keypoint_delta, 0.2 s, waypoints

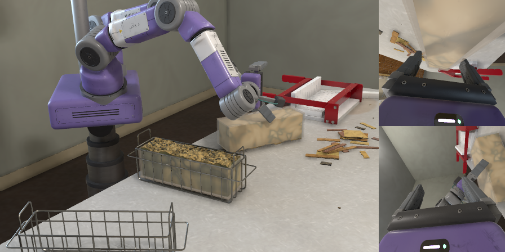R 199 364 1328, 41 0 91, 0 100 0, 94. L 229 521 1494, 60 76 24, -37 0 93, 94. Camera 629, -1 35 94, 100 4 0

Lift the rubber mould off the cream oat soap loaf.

R500500500 L500508500500500500500500500
